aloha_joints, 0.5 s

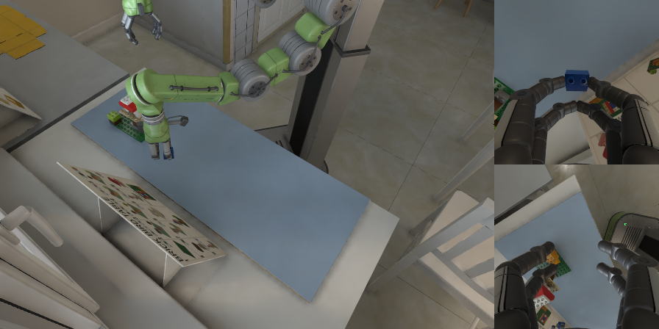R joints -8 22 78 12 119 149 -64, 596 -123 248, 0 0 -100, -98 -21 0, 59, tips 18 -38 146, 18 38 146, -18 38 146, -18 -38 146. L joints 13 25 38 49 122 145 14, 604 323 132, 0 1 -100, 8 100 1, 25, tips 18 20 145, 18 -20 146, -18 -4 140, -18 6 141. Torso joints 657. Base. Camera 557 963 919, -20 -55 -81, -96 27 6
[0.231, 0.442, 0.656, 0.851, 2.122, 2.535, 0.249, 0.19, 0.018, 0.020, 0.145, 0.018, -0.020, 0.146, -0.018, -0.004, 0.140, -0.018, 0.006, 0.141, -0.143, 0.391, 1.369, 0.215, 2.085, 2.593, -1.122, 0.47, 0.018, -0.038, 0.146, 0.018, 0.038, 0.146, -0.018, 0.038, 0.146, -0.018, -0.038, 0.146, 0.657, 0.000, 0.000, 0.000]

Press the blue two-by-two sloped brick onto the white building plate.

[-0.016, 0.641, 0.697, 0.628, 2.099, 2.575, -0.093, 0.08, 0.018, -0.011, 0.130, 0.018, 0.023, 0.121, -0.018, 0.020, 0.124, -0.018, -0.019, 0.124, -0.143, 0.390, 1.371, 0.216, 2.086, 2.593, -1.122, 0.47, 0.018, -0.037, 0.147, 0.018, 0.038, 0.147, -0.018, 0.038, 0.146, -0.018, -0.038, 0.146, 0.657, 0.000, 0.000, 0.000]
